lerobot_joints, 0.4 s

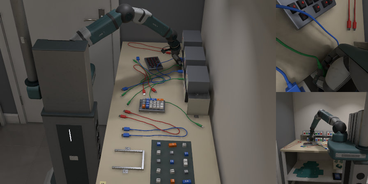R joints 59 59 71 28 -80, 386 -596 22, -39 -49 -78, 86 10 -50, 0, tips 21 35 106, 19 54 109, 7 45 62. Torso joints 665. Base. Camera -1439 -419 1184, 80 4 -60, 5 -100 0
{"j1.pos": 58.7, "j2.pos": 58.7, "j3.pos": 70.7, "j4.pos": 27.7, "j5.pos": -79.9, "grip.pos": 0, "thumb_x.pos": 20.7, "thumb_y.pos": 35.0, "thumb_z.pos": 105.7, "index_x.pos": 18.6, "index_y.pos": 54.0, "index_z.pos": 109.3, "middle_x.pos": 6.5, "middle_y.pos": 45.2, "middle_z.pos": 61.9, "t1.pos": 664.9, "forward.pos": 0.0, "left.pos": 0.0, "turn_left.pos": 0.0}

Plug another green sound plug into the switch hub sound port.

{"j1.pos": 58.7, "j2.pos": 58.7, "j3.pos": 70.9, "j4.pos": 27.6, "j5.pos": -79.9, "grip.pos": 9, "thumb_x.pos": 19.9, "thumb_y.pos": 26.8, "thumb_z.pos": 106.5, "index_x.pos": 17.9, "index_y.pos": 64.3, "index_z.pos": 108.5, "middle_x.pos": 6.5, "middle_y.pos": 44.8, "middle_z.pos": 65.4, "t1.pos": 664.8, "forward.pos": 0.1, "left.pos": 0.0, "turn_left.pos": 0.1}
